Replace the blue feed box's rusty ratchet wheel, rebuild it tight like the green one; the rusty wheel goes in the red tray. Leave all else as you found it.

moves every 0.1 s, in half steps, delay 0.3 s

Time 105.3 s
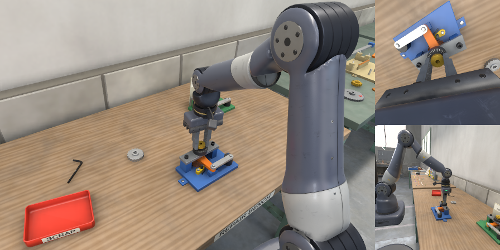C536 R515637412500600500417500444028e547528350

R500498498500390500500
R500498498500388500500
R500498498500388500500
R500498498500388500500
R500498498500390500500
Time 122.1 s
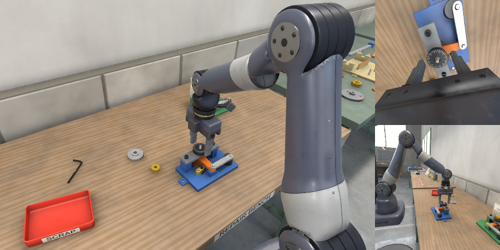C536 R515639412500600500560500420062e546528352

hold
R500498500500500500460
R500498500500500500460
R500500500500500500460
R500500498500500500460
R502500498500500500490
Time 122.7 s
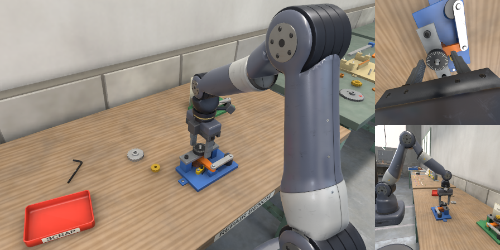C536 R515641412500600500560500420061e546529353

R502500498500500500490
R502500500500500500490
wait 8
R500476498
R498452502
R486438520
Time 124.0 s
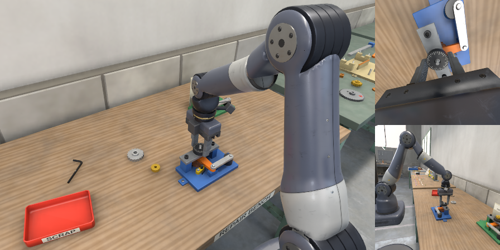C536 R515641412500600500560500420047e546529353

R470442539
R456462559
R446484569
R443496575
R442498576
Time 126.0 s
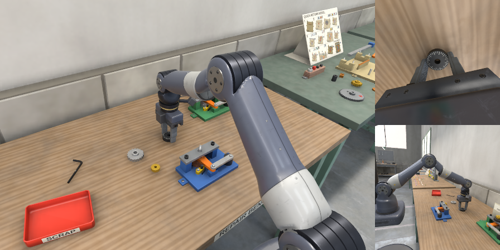C536 R488657445500600500560500420047e527559380

hold
hold
hold
R502476500500500500471
R502434500
R505404495
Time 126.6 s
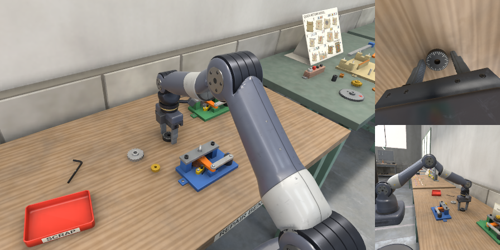C536 R488658445500600500560500420060e527559381

R511398488500498500500
R527414477
R549442457
R565468437500498500500
R572486430
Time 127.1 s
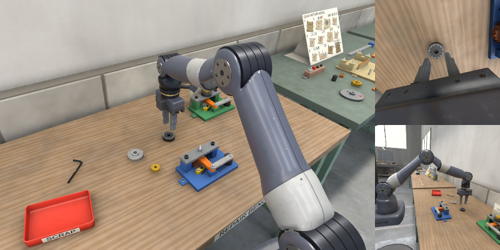C536 R489640444500600500561500420031e530552376

R577496429
R577500429
R575500429500498500500
R574500431
R575502429
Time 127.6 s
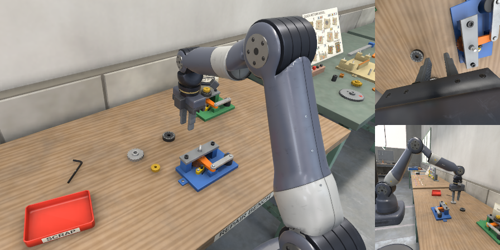C536 R506632429500600500561500421031e541535361

R575504429
R565516439498498500500
R544532460
R525544478
R510552492
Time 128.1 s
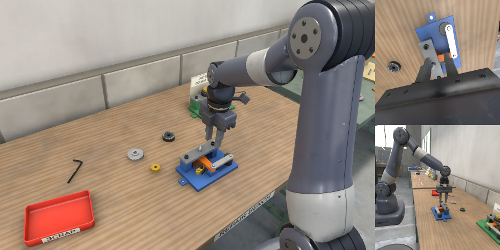C536 R527633411500600501562501422031e553525346

R502546498
R500530500
R500516500
R500510500
R500506500
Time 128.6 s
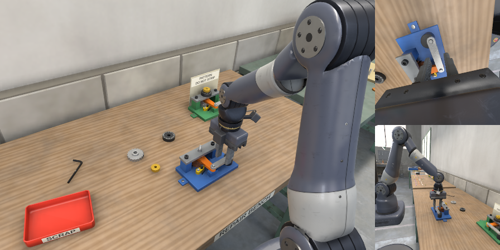C536 R534644405500600500563500422031e554525348

hold
hold
R500500500500500500469
hold
hold
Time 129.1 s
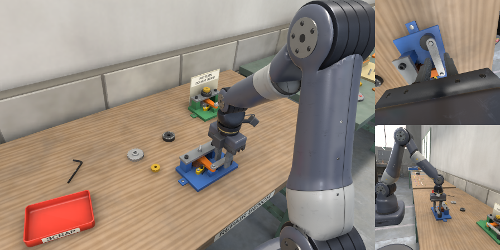C536 R533647405500600500563500422031e553526350

R502498498
hold
hold
hold
hold
R500484498
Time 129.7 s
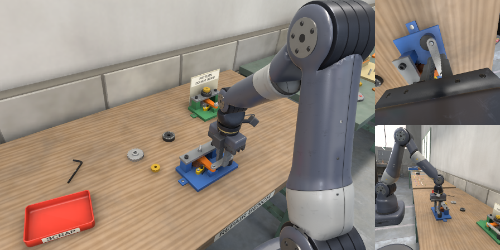C536 R533647405500600500563500422017e553526350

R505470495
R524462470
R546470444
R548508440
R540552453
R524568472
R508564489
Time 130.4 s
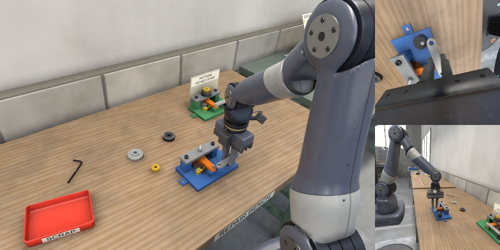C536 R538640399500600500563500422017e557523341

R500546498
R500530500
R500518498
R500510498
hold
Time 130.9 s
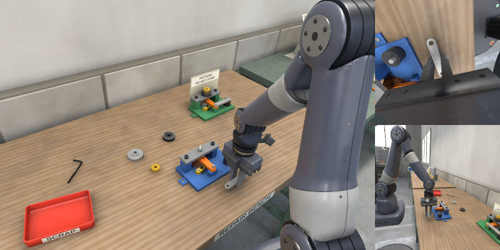C536 R544654392500600499563500422017e556525348

hold
R500506500500500500513
hold
hold
R505506493
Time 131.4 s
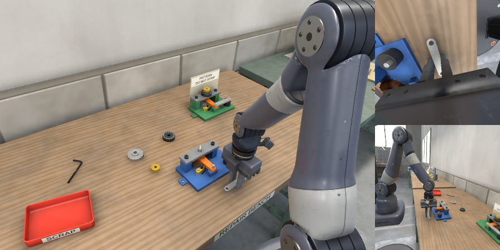C536 R544657392500600500563500422017e556526350

R505482493498496500493
R505440493498490500500
R492408498500488500500
R474404499500486500500
R447426500500486500500
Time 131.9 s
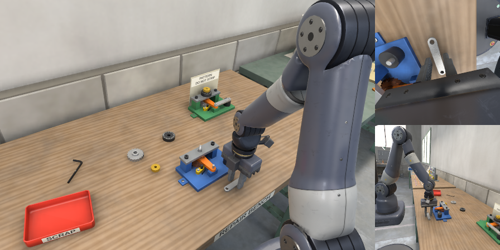C536 R544655392500600499564500423024e556526349

R420458501500486500500
R402484501500486500500
R396496502500486500500
R396500500500486502500
R396500500500486502500
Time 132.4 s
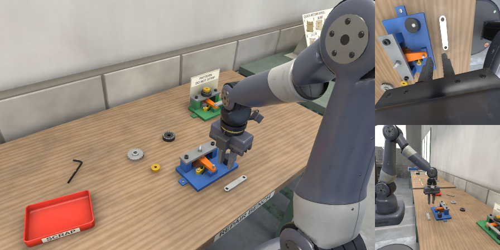C536 R530636392500600500574500432022e557521333

R396500502500488502500
R398500503500488502500
R396500500500486502500
R396500500500486500500
R398500501500486500500
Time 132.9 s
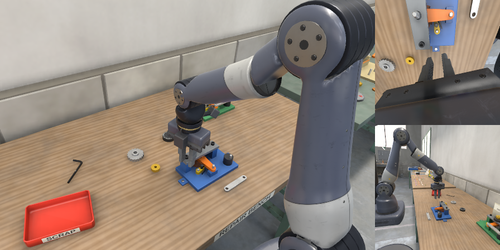C536 R502636392500600500582500442022e546524339

R398500501500486502500
R396498500500486502500
R398498501500486502500
R400498501500486502500
R400500501500488502500
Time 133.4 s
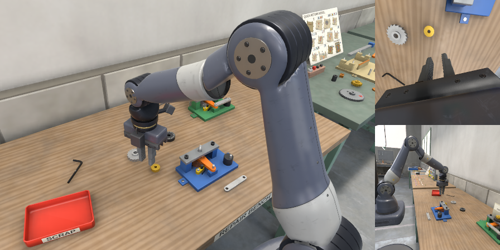C536 R473636391501600500589499454022e530531345

R398500501500488502500
R396498500500486500500
R398498501502486500500
R400498501502486502500
R406512502500486502500
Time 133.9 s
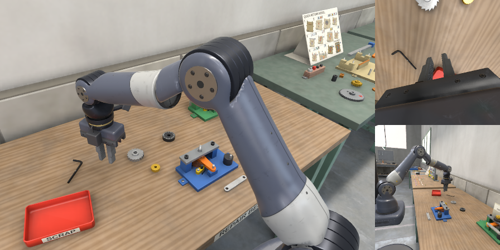C536 R444636391500600499594499465022e513543349

R414536502500486502500
R436554502500486502500
R469558500502486502500
R494544501502490502500
R502518500
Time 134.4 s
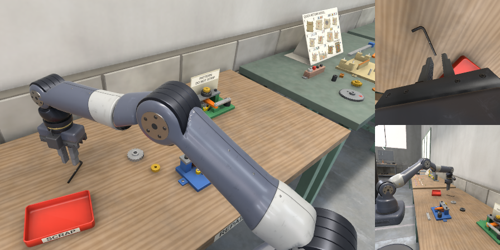C536 R419642390501600499598499478022e495565352

hold
hold
R502498500
hold
hold
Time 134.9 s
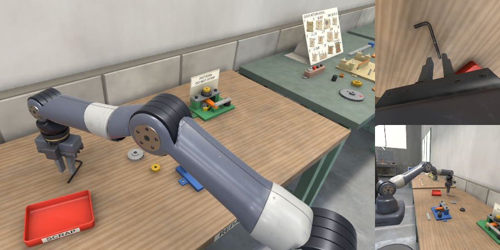C536 R416649390500600500599500484022e491573353

R504496501
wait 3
R505522497
R505544495
R505542495
R505524497
R502510498
